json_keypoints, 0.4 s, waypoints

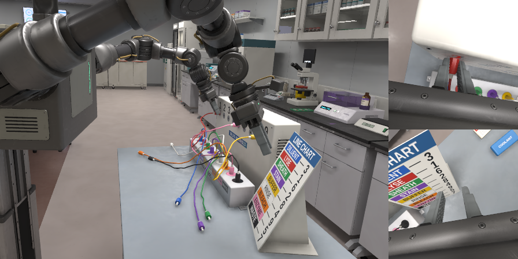R 615 -174 291, 44 -16 -88, -34 -94 0, 32. L 610 594 223, 48 8 -88, 18 -98 1, 15. Base. Camera 373 -883 519, 8 96 -25, 100 -8 5
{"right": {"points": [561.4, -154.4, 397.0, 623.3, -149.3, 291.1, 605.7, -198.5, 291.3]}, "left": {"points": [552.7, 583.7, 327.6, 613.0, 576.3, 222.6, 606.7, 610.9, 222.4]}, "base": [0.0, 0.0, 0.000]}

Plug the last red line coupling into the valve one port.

{"right": {"points": [560.8, -154.5, 397.3, 622.8, -149.4, 291.4, 605.2, -198.5, 291.6]}, "left": {"points": [552.0, 583.7, 328.3, 613.8, 567.9, 223.4, 604.4, 619.3, 223.1]}}
